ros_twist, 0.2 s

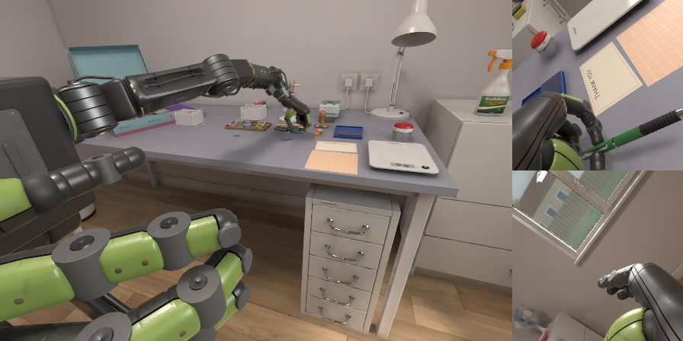R 459 -36 1009, 49 87 6, 87 -49 2, 96, tips 15 -12 123, 21 106 124, 4 106 125, -13 107 122, -28 104 102. L 365 772 776, 0 1 -100, -100 -9 0, 0, tips 18 -37 105, 23 -55 108, 6 -45 63, -10 -43 56, -22 -42 51. Camera 553 -120 1075, -34 82 -45, 93 36 -5

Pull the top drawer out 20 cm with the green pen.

right_twist: {linear: {x: -0.001, y: 0.002, z: 0.001}, angular: {x: 0.00, y: 0.00, z: 0.00}}
right_gripper: {position: 0.096}
right_thumb: {thumb_x: 0.000, thumb_y: 0.000, thumb_z: 0.000}
right_index: {index_x: 0.000, index_y: 0.000, index_z: 0.000}
right_middle: {middle_x: 0.000, middle_y: 0.000, middle_z: 0.000}
right_ring: {ring_x: 0.000, ring_y: 0.000, ring_z: 0.000}
right_little: {little_x: 0.000, little_y: 0.000, little_z: 0.000}
left_twist: {linear: {x: 0.033, y: -0.017, z: 0.045}, angular: {x: 0.23, y: -0.01, z: -0.09}}
left_gripper: {position: 0.000}
left_thumb: {thumb_x: 0.000, thumb_y: 0.000, thumb_z: 0.000}
left_index: {index_x: 0.000, index_y: 0.000, index_z: 0.000}
left_middle: {middle_x: 0.000, middle_y: 0.000, middle_z: 0.000}
left_ring: {ring_x: 0.000, ring_y: 0.000, ring_z: 0.000}
left_little: {little_x: 0.000, little_y: 0.000, little_z: 0.000}
